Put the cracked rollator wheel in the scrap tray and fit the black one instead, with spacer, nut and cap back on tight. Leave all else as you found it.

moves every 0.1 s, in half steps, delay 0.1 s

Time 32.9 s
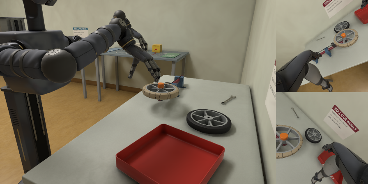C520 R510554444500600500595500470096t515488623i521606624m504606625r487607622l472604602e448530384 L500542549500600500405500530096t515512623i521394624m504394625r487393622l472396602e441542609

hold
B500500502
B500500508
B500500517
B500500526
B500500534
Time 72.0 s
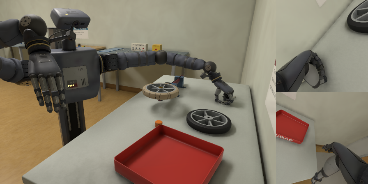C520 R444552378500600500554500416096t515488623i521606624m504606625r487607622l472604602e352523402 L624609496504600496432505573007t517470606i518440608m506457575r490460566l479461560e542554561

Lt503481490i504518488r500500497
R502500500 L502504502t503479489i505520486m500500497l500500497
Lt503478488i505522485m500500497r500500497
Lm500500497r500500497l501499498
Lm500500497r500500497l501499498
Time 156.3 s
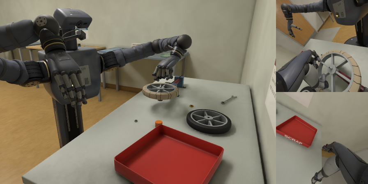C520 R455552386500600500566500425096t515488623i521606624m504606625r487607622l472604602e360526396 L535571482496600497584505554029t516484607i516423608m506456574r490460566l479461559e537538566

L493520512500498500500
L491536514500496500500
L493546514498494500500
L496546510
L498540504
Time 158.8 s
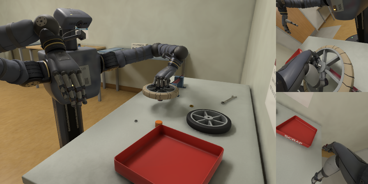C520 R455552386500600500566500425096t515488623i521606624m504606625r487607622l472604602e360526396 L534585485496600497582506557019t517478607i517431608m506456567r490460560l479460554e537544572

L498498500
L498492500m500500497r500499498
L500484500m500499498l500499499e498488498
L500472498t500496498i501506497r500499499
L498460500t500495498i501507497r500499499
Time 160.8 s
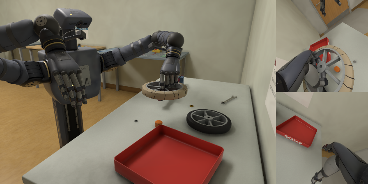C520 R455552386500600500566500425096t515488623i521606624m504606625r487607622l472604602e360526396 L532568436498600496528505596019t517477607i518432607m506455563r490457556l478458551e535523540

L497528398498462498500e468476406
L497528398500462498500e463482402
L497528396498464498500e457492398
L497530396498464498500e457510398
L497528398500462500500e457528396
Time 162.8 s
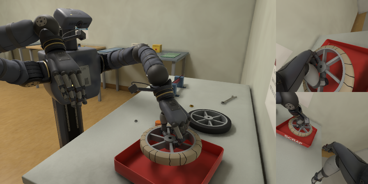C520 R455553386500600500566500425096t515488623i521606624m504606625r487607622l472604602e360526396 L530591378503600495455505589019t518477607i518431607m506455563r490457556l478458551e510537482

L500546500
L498544500
L498536502
L500524500
L500516500
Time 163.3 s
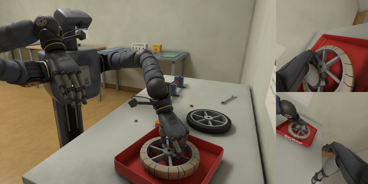C520 R455553386500600500566500425096t515488623i521606624m504606625r487607622l472604602e360526396 L530602378503600495455505589019t518477607i518431607m506455563r490457556l478458551e511542481

L500508500
hold
hold
L500500502t500493498i501508497
Lt500498499i500503499
L500500500t500501500i500499500
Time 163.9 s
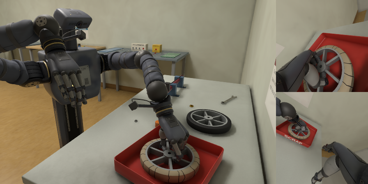C520 R455552386500600500566500425096t515488623i521606624m504606625r487607622l472604602e360526396 L530603378502600496455505589019t518477607i518431608m506455563r490457556l478458551e511544481

Lt500503500i500498500
Lt500504500i500497500
Lt499504500i500496500
Lt499504500i499494499m500501505r500500503l501502502
Lm500502507r500501504l501502505
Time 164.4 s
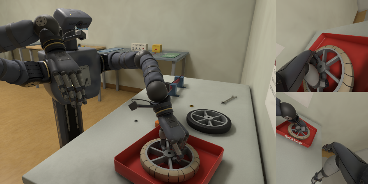C520 R455552386500600500566500425096t515488623i521606624m504606625r487607622l472604602e360526396 L530604378503600495455505589027t517482607i517425608m506456564r490457557l478459551e511544481

Li499497500m500501507r500502507l500501504
Lt499500500m500500506r500501504l500501503
Lt499500500r499499503l500500502
L500490500m500499503r500500502
L500476502r500500502l500500502
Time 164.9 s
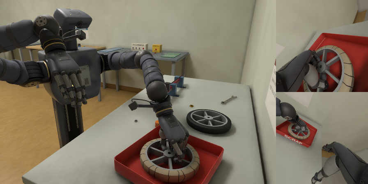C520 R455552386500600500566500425096t515488623i521606624m504606625r487607622l472604602e360526396 L530603378503600495455505589029t516483607i516422608m506457573r490458563l478461557e511544481

L502454502m500500501
L504438506500502500500r500501501l500500502e502470510
L517438521500506502500r500501501e515464523
L534450540500508502500r500501501l501500501
L553472559500508500500
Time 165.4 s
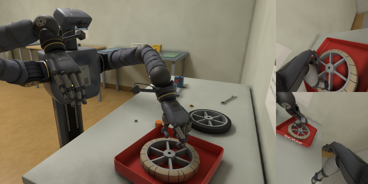C520 R454552386500600500566500425096t515488623i521606624m504606625r487607622l472604602e360525395 L533590381502600495458505590029t516483607i516422608m506457574r490460565l478461559e513537484

L569490573500510500500
L574496580500510500500e558496579
L574500584500508500500e552498579
L572500584500508500500e546504576
L572500582500510502500e541512572
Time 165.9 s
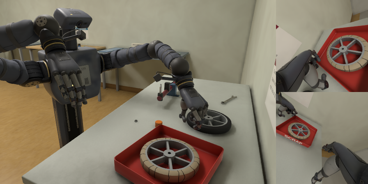C520 R455553386500600500566500425096t515488623i521606624m504606625r487607622l472604602e360526395 L554587404502600494466506594029t516483607i516422608m506457574r490460566l479461559e531534508

L574502582502510502500
L574504582502508500500
L574506582500508500500
L572508582500510500500e521524557
L570508579500510500500e516520549
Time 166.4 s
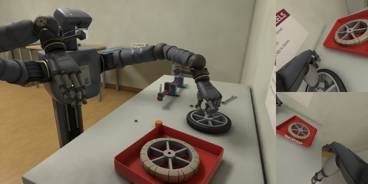C520 R455552386500600500566500425096t515488623i521606624m504606625r487607622l472604602e360526396 L573588424501600494474506596029t516483607i516422608m506457574r490460566l479461559e538540523

L565506571500508500500e512520537
L549506554502506500500e507516522
L530504535
L513502517
L504500504
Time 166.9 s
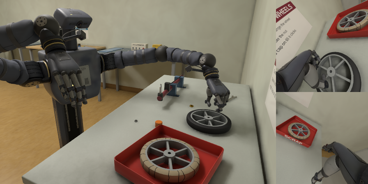C520 R455552386500600500566500425096t515488623i521606624m504606625r487607622l472604602e360526396 L586590439501600495479505598029t516483607i516422608m506457574r490460566l479461559e541544532

hold
hold
hold
L498506502500494500500
L494514502500488500500
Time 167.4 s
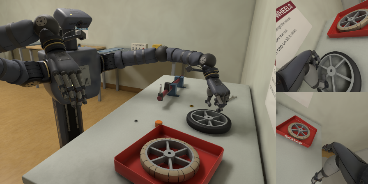C520 R455552386500600500566500425096t515488623i521606624m504606625r487607622l472604602e360526396 L586590439501600495477505597029t516483607i516422608m506457574r490460566l479461559e541544533

L490526504500482500500
L488536503498478500500
L490540504498482500500
L494542502500488500500
L496536502
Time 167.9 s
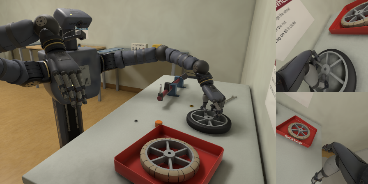C520 R455552386500600500566500425096t515488623i521606624m504606625r487607622l472604602e360526396 L584599440502600495463506593029t516483607i516422608m506457574r490460566l479461559e541544537

L500528502500498500500e500502500
L500516500
L500508498
L500504500
hold
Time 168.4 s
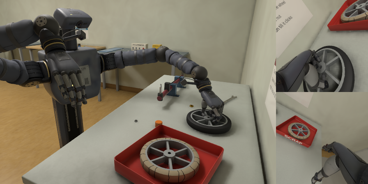C520 R455552386500600500566500425096t515488623i521606624m504606625r487607622l472604602e360526396 L584605440502600495461505592029t516483607i516422608m506457574r490460566l479461559e541545537

Lt500496500i500504500
Lt501495500i501505500
Li501505500
Lt501497500i501505500
Lt500497500i500505500
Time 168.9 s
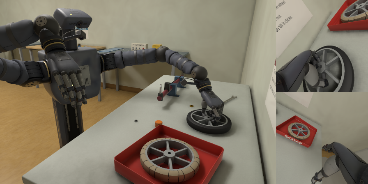C520 R455552386500600500566500425096t515488623i521606624m504606625r487607622l472604602e360526396 L584604440502600495461506592023t517479607i517427608m506457574r490460566l479461559e542546537

Lt499503500i500505500
Lt500502499i500501499
Lt500497498i501504498m500500499r500500499l500500499
Lt500491497i501508496m500500497r500500497l500500497
Lt501489498i502510496
Lm500500497r500500497l501500497
Lt501489497i502513496m500500497r500500497
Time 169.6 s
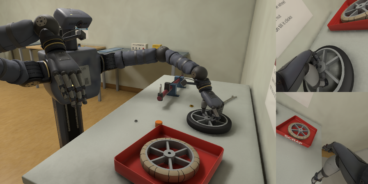C520 R455552386500600500566500425096t515488623i521606624m504606625r487607622l472604602e360526396 L584605440502600495461505592019t517478606i517432607m506456572r490460563l479461557e542546537

Lt501488496m500500497l501499498
Li502513495m500500497r500500497l500500498
Lm500500497l500500498
Lm500500497r500499497l500500498
L500498500
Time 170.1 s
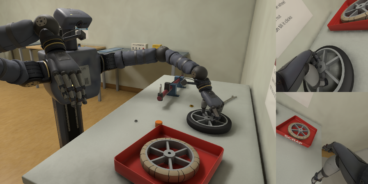C520 R455552386500600500566500425096t515488623i521606624m504606625r487607622l472604602e360526396 L584604440502600495461505592019t517478607i517432608m506456567r490460559l479460554e541545537

L498492502m500500497l500499498
L490476510m500499498r499499499
L479458519500502500500
L465442530500504500500
L454428540500506500500m500499499r500499499l500499500
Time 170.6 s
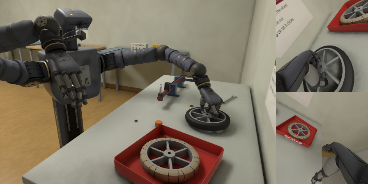C520 R455553386500600500566500425096t515488623i521606624m504606625r487607622l472604602e360526396 L580598443502600495462505593019t517478608i518432608m506456563r490459557l478459551e541542543

L448424548500506500500e491470564
L446424549500506500500e487472565
L444424549500508500500e485476563
L444424549500508502500
L444426551500506502500
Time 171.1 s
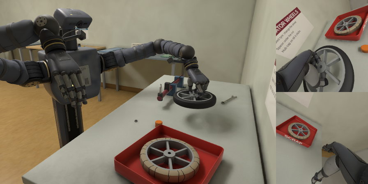C520 R455552386500600500566500425096t515488623i521606624m504606625r487607622l472604602e360526396 L568580455502600495468506594019t517478608i518432608m506455563r490458556l478458551e539536558

L441430553502506500500
L437444555502508500500
L433460559500508502500
L427478565500508502500e481522563
L425492567500506502500e479528563
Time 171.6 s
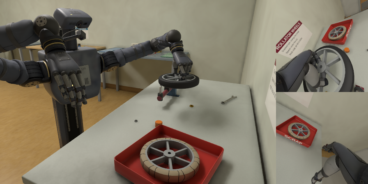C520 R455553386500600500566500425096t515488623i521606624m504606625r487607622l472604602e360526395 L551564470502600494474506596019t517478608i518432608m506455563r490458556l478458551e535537573

L433506561502506502500e479530557
L444516549502506502500e484534543
L463520530502506502500
L483518515
L494510506
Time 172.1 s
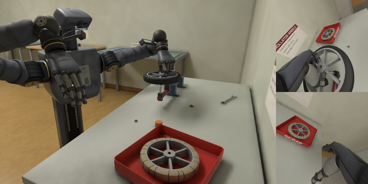C520 R455552386500600500566500425096t515488623i521606624m504606625r487607622l472604602e360525395 L535566485501600494479506598019t517478608i518432608m506455563r490458556l478458551e530545587

hold
hold
hold
hold
L500506500
L500512500502500502500
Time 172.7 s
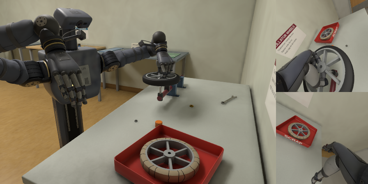C520 R455552386500600500566500425096t515488623i521606624m504606625r487607622l472604602e360525395 L534569485501600495479505598019t517478608i518432608m506455563r490458556l478458551e530546588

L500514500504500504500
L500512500504500504500
L502508500
L502504500
L500502502
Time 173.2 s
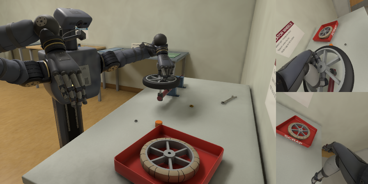C520 R455553386500600500566500425096t515488623i521606624m504606625r487607622l472604602e360525395 L535572485498600497479502598019t517478608i518432608m506455563r490458556l478458551e530546587

L498502502
L496502500
hold
L498502498
L500502498
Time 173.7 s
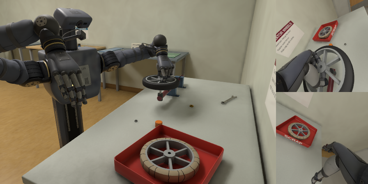C520 R455552386500600500566500425096t515488623i521606624m504606625r487607622l472604602e360525395 L534573485498600497479502598019t517478608i518432608m506455563r490458556l478458551e530547587

L500502500
L500502502
hold
hold
L500498500
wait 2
L500502500
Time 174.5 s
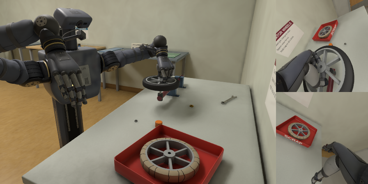C520 R455552386500600500566500425096t515488623i521606624m504606625r487607622l472604602e360525395 L534574485498600497479502598019t517478608i518432608m506455563r490458556l478458551e530547588

L500508500
L498514500
L498520500
L498526500
L500526500
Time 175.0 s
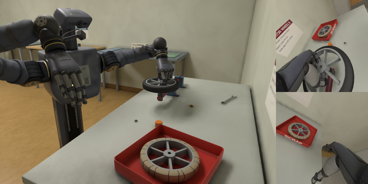C520 R455552386500600500566500425096t515488623i521606624m504606625r487607622l472604602e360525395 L534578485498600497479502598019t517478608i518432608m506455563r490458556l478458551e530549588

L500524500
L500520500
L498518500
L498512500t501488494i501512495r500499499
L500508500
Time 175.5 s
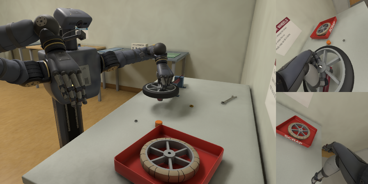C520 R455552386500600500566500425096t515488623i521606624m504606625r487607622l472604602e360525395 L534584485498600497479502598019t517478608i518432608m506455563r490458556l478458551e529551589

L500504500
hold
L500504500
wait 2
Lt500494498i501506498
Lt500500501i500501500
Lt500502500i500499500
Lt500503500i500498500
Lt499504500i499496500
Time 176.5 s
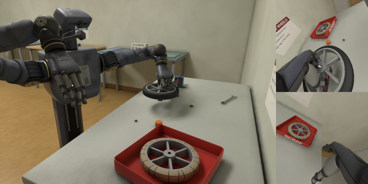C520 R455553386500600500566500425096t515488623i521606624m504606625r487607622l472604602e360525395 L534585485498600497479502598021t517479607i517431608m506455563r490457556l478458551e529551589

Lt499507501i499492500m500501503r500501502l500501501
Lt499504500m500501506r500503503l500500503
Lt500501499r500502506l500501503
Lm500500506r500501504l501502506
Lm500500505
